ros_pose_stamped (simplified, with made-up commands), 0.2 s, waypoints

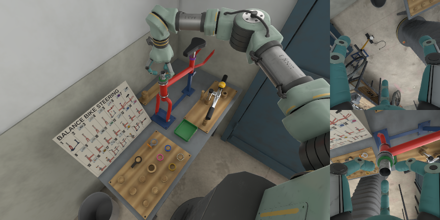R 588 -403 364, 0 0 -100, -76 -65 0, 45, tips 0 -31 133, 27 15 133, -26 15 133. L 408 349 594, 0 0 -100, 0 -100 0, 142, tips 0 82 147, 71 -41 147, -71 -41 147. Base. Camera 246 47 897, 34 -45 -82, -82 -57 -3
right_pose: {position: {x: 0.5882, y: -0.4030, z: 0.3638}, orientation: {x: -0.909, y: 0.418, z: 0.002, w: 0.001}}
right_gripper: {position: 0.0451}
right_thumb: {thumb_x: 0.0000, thumb_y: -0.0306, thumb_z: 0.1328}
right_index: {index_x: 0.0266, index_y: 0.0153, index_z: 0.1326}
right_middle: {middle_x: -0.0264, middle_y: 0.0150, middle_z: 0.1327}
left_pose: {position: {x: 0.4084, y: 0.3494, z: 0.5937}, orientation: {x: -1.000, y: 0.000, z: 0.001, w: 0.000}}
left_gripper: {position: 0.1421}
left_thumb: {thumb_x: 0.0000, thumb_y: 0.0820, thumb_z: 0.1466}
left_index: {index_x: 0.0711, index_y: -0.0410, index_z: 0.1465}
left_middle: {middle_x: -0.0711, middle_y: -0.0410, middle_z: 0.1465}
base: {forward: 0.0000, left: 0.0000, turn_left: 0.000}

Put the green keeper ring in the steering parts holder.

right_pose: {position: {x: 0.5889, y: -0.4036, z: 0.3313}, orientation: {x: -0.907, y: 0.421, z: 0.000, w: 0.003}}
right_gripper: {position: 0.0449}
right_thumb: {thumb_x: 0.0000, thumb_y: -0.0305, thumb_z: 0.1330}
right_index: {index_x: 0.0266, index_y: 0.0145, index_z: 0.1327}
right_middle: {middle_x: -0.0269, middle_y: 0.0149, middle_z: 0.1325}
left_pose: {position: {x: 0.4084, y: 0.3492, z: 0.5937}, orientation: {x: -1.000, y: 0.000, z: 0.000, w: 0.000}}
base: {forward: -0.0005, left: -0.0004, turn_left: 0.000}
